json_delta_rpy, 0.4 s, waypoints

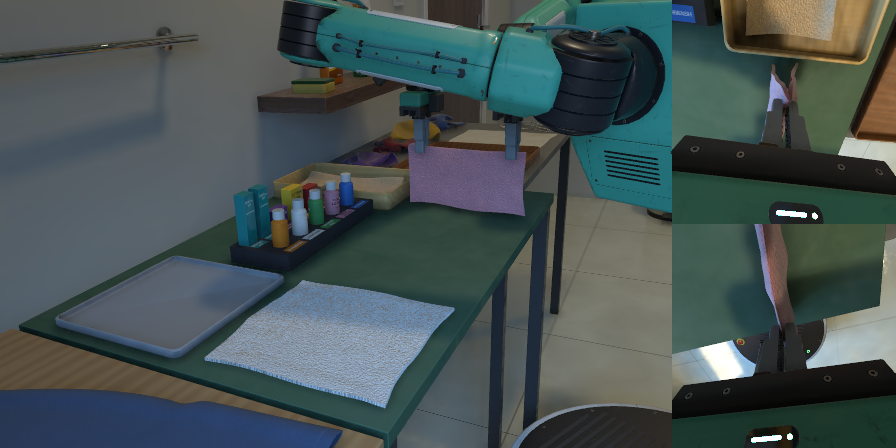R 353 27 876, 1 0 -100, 35 -94 1, 5. L 538 93 874, 0 0 -100, 34 -94 0, 5. Base. Camera -416 1019 1173, 77 -55 -33, -60 -80 -6

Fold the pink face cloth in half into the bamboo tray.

{"right": {"position": {"x": 9.9, "y": 7.4, "z": 55.5}, "rotation": {"roll": -0.1, "pitch": 0.1, "yaw": 0.0}}, "left": {"position": {"x": 10.5, "y": 7.5, "z": 55.0}, "rotation": {"roll": 0.1, "pitch": 0.0, "yaw": 0.0}}, "base": {"forward": 0.0, "left": -0.1, "turn_left": 0.0}}
